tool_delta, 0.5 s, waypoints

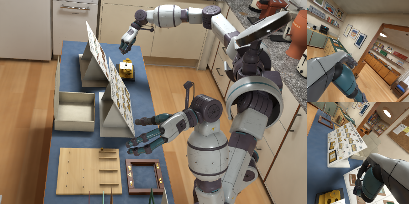R -8 1191 2154, -17 99 -1, -54 -10 -84, 0, tips 25 44 134, 27 70 136, 9 55 83. L 63 787 912, -90 44 8, 14 11 98, 119, tips 21 14 152, 30 -130 154, 6 -130 154. Base. Camera 1396, 9 58 81, 99 -15 0

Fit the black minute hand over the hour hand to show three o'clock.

R482419578504516484500t500504498i501497498m500500500 L500500500 B500500500
